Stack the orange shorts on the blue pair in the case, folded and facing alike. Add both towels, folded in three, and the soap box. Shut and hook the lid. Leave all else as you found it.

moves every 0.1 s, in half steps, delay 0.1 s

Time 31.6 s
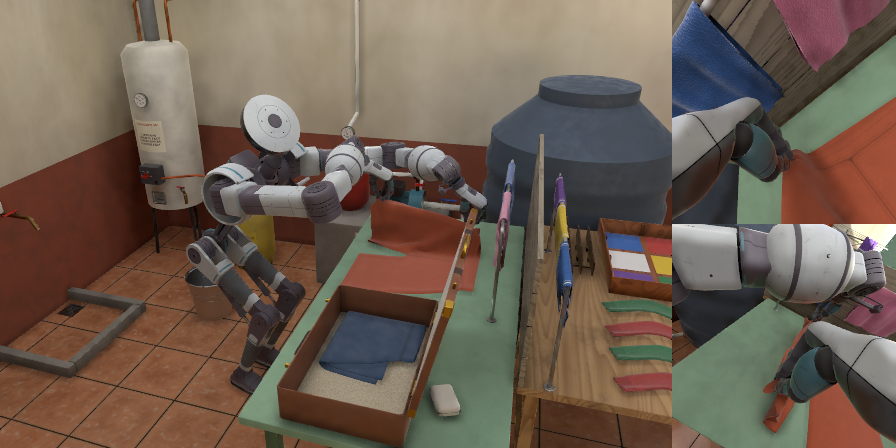C525 R540718786504599516597500477000t520545653i529563655m506567654e481677671 L627735743505599516405500532000t518454652i530446652m506444652e558699850

R480480445506502499500e455500449 L489488465505500497500
R477482438504504500500 L489484461505500497500
R477486433504504500500 L488488459506500499500
R478486435506502499500 L487490457506500499500e501484454
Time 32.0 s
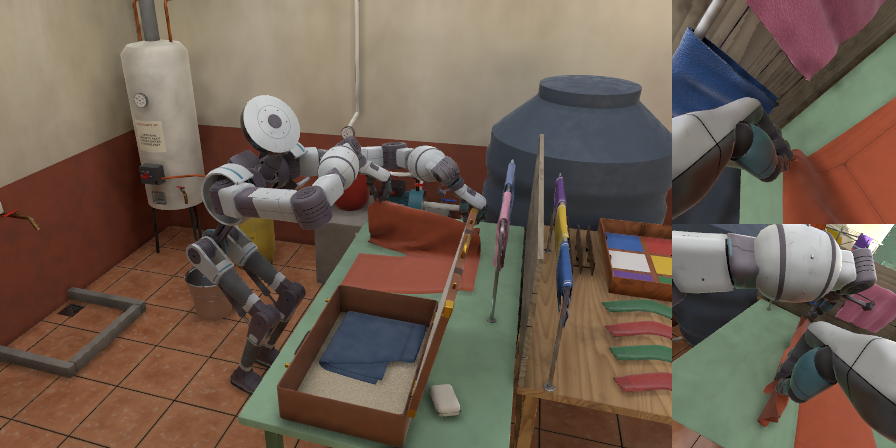C525 R536714775506598520597500475000t520545653i529563655m506567654e472677660 L625733737507598519405500532000t518454652i530446652m506444652e558697843

R477490433506502499500 L487492457505500497500e501484454
R477492433504502500500 L487492457505500497500e499488455
R477494433504502500500 L487496457505500497500e499492455
R477496433504502500500 L488496459505500497500
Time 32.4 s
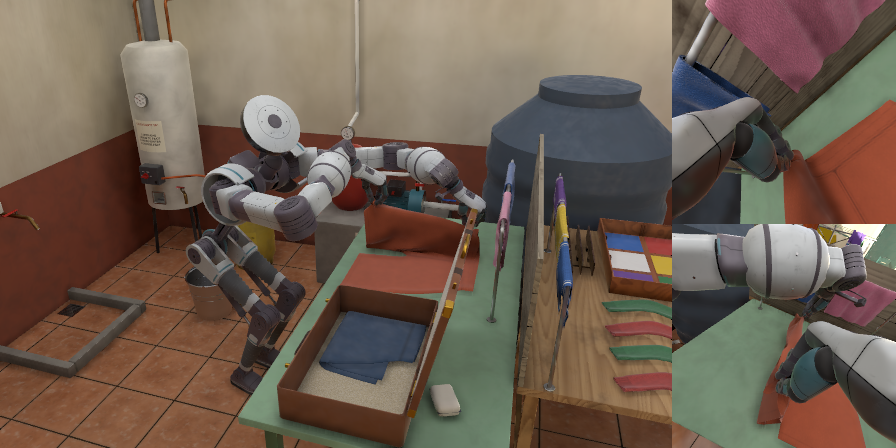C525 R531712761507597524596499473000t520545653i529563655m506567654e460681648 L622731728507597523405500532000t518454652i530446652m506444652e559694834

R476502432504502500500 L487500457505500497500
R477500433506504499500e426518453 L489498456505500497500
R477502433506504499500e421518453 L487502457506500499500
R477504433506502499500e423522461 L487502457505500497500
